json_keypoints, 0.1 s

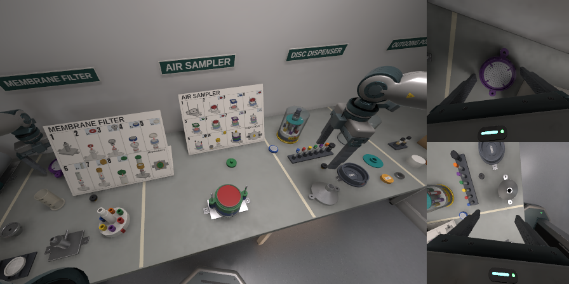R 556 -348 217, 0 0 -100, -100 -2 0, 102. L 529 774 28, 0 -1 -100, 72 -69 1, 128. Base. Camera 135 10 675, 68 7 -73, 11 -99 0
{"right": {"points": [555.8, -348.1, 336.5, 616.7, -346.9, 216.5, 494.7, -348.8, 216.6]}, "left": {"points": [529.2, 775.4, 147.7, 582.6, 723.3, 28.2, 475.9, 825.6, 27.3]}, "base": [0.0, 0.0, 0.000]}

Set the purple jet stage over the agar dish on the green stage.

{"right": {"points": [555.6, -348.3, 336.6, 616.5, -347.0, 216.6, 494.5, -348.8, 216.7]}, "left": {"points": [529.3, 775.2, 136.5, 582.9, 723.3, 16.9, 476.2, 825.7, 16.0]}, "base": [0.0, -0.1, 0.000]}
